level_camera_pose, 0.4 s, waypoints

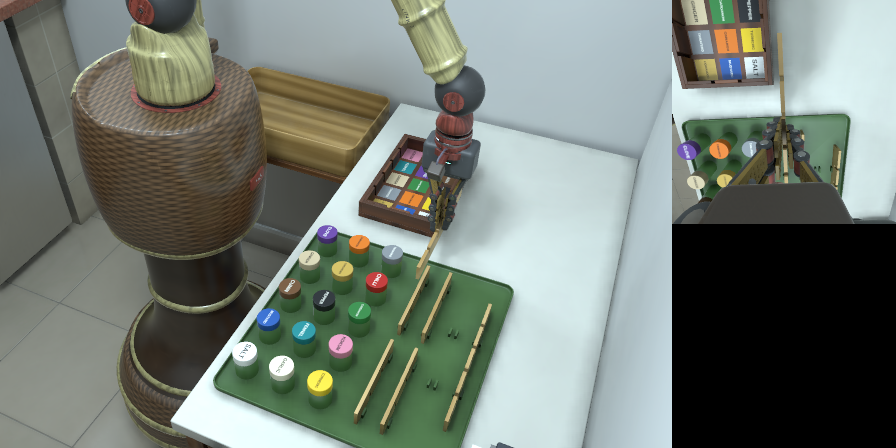R 207 842 962, 0 100 -1, 91 -1 -41, 5. Camera 1702, 0 66 75, 100 0 0
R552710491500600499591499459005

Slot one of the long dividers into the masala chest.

R554711529500600499591500459000
